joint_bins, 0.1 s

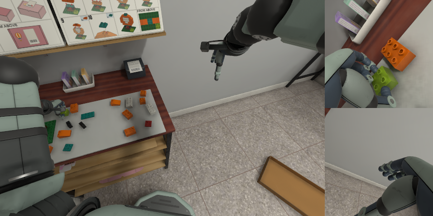R joints 154 14 41 96 46 -22 -11, 550 -115 1104, 0 0 -100, 100 0 0, 81, tips 13 -10 103, 18 89 104, 3 90 105, -11 90 102. L joints 117 26 -49 87 -38 10 -2, 468 569 818, -1 -1 -100, -91 -41 1, 16, tips 14 -19 90, 14 -59 91, 5 -37 60, -8 -34 53. Torso joints 673. Base. Camera 129 12 1398, 60 8 -79, 14 -99 0

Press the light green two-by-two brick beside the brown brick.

128 128 128 128 128 128 128 255 128 128 128 128 128 128 128 128 128 128 128 128 131 126 127 133 132 130 132 5 128 127 128 128 129 128 128 128 127 128 128 127 128 128 128 128
